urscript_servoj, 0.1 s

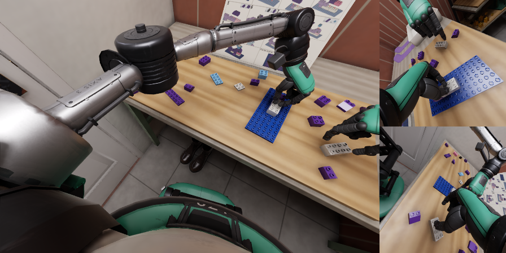R joints -31 69 45 127 105 -75 -47, 353 -308 93, 1 0 -100, 38 93 0, 32, tips 15 14 124, 15 79 125, 6 43 74, -10 40 66, -21 39 60. L joints 91 -8 -85 51 108 -71 -59, 489 -187 58, 3 6 -100, 38 92 7, 0, tips 15 -34 125, 17 -50 123, 6 -44 74, -10 -40 66, -21 -39 60. Torso joints 211. Base. Camera 137 19 422, 46 16 -87, 25 -97 -4
servoj([-0.5481, 1.2070, 0.7908, 2.2171, 1.8380, -1.3114, -0.8245]) # right
rq_move(170) # right
set_thumb([0.015, 0.014, 0.124]) # right
set_index([0.015, 0.079, 0.125]) # right
set_middle([0.006, 0.043, 0.074]) # right
set_ring([-0.010, 0.040, 0.066]) # right
set_little([-0.021, 0.039, 0.060]) # right
servoj([1.5906, -0.1318, -1.4847, 0.8832, 1.8827, -1.2358, -1.0352]) # left
rq_move(255) # left
set_thumb([0.015, -0.034, 0.125]) # left
set_index([0.017, -0.050, 0.123]) # left
set_middle([0.006, -0.044, 0.074]) # left
set_ring([-0.010, -0.040, 0.066]) # left
set_little([-0.021, -0.039, 0.060]) # left
set_torso([0.211])
set_base([0.000, 0.000, 0.0000])

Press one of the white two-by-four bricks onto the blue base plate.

servoj([-0.5438, 1.2164, 0.7879, 2.2096, 1.8440, -1.3090, -0.8247]) # right
rq_move(171) # right
set_thumb([0.015, 0.015, 0.124]) # right
set_middle([0.006, 0.044, 0.074]) # right
set_ring([-0.010, 0.040, 0.065]) # right
servoj([1.5568, -0.1228, -1.4821, 0.8696, 1.8843, -1.2301, -1.0761]) # left
rq_move(248) # left
set_thumb([0.015, -0.038, 0.124]) # left
set_index([0.015, -0.067, 0.127]) # left
set_ring([-0.010, -0.041, 0.066]) # left
set_torso([0.210])
set_base([0.000, 0.000, 0.0002])
